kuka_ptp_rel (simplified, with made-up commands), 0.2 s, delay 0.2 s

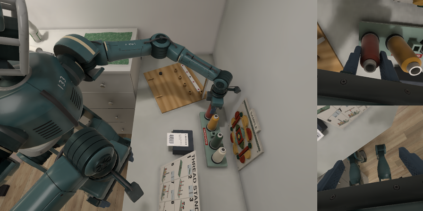R joints 112 32 -86 104 -68 100 -105, 399 -99 374, 0 0 -100, 0 -100 0, 110. L joints 82 45 -97 53 93 -77 25, 573 412 110, 0 0 -100, 28 -96 0, 36. Torso joints 274. Base. Camera 553 -143 858, -26 51 -82, 91 41 -4

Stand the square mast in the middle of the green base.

R: PTP_REL {A1 0.02, A2 -0.02, A3 0.01, A4 -0.05, A5 0.02, A6 0.03, A7 -0.02}
L: PTP_REL {A1 0.88, A2 0.16, A3 -0.49, A4 0.25, A5 0.40, A6 -0.47, A7 0.04}
L: GRIP(50.2)
